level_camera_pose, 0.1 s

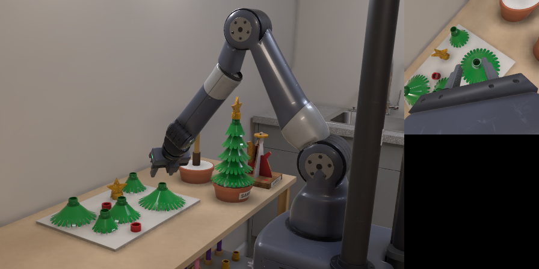R -109 467 1389, -29 72 64, 92 1 40, 48. Base. Camera 588, 1 24 97, 100 -3 0
R473617597471572564592501540048 B500500500

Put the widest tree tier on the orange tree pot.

R473619599
